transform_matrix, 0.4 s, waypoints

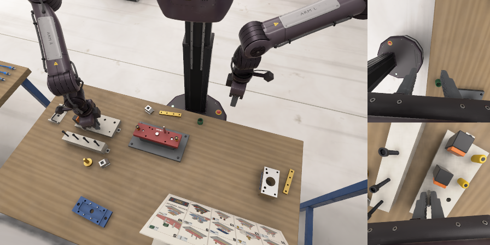R 487 -364 50, 0 0 -100, -93 -38 0, 8. L 340 202 172, 0 0 -100, 99 -13 0, 46. Base. Camera 858 110 857, -48 -11 -87, -17 98 -3
right matrix: 0.375 -0.927 -0.004 0.487 -0.927 -0.375 -0.001 -0.364 0.000 0.004 -1.000 0.050; gripper: 0.008
left matrix: 0.135 0.991 -0.001 0.340 0.991 -0.135 0.002 0.202 0.002 -0.001 -1.000 0.172; gripper: 0.046
base: 0.000 0.000 0.000

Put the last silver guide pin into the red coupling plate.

right matrix: 0.375 -0.927 -0.003 0.487 -0.927 -0.375 -0.002 -0.364 0.000 0.003 -1.000 0.059; gripper: 0.000
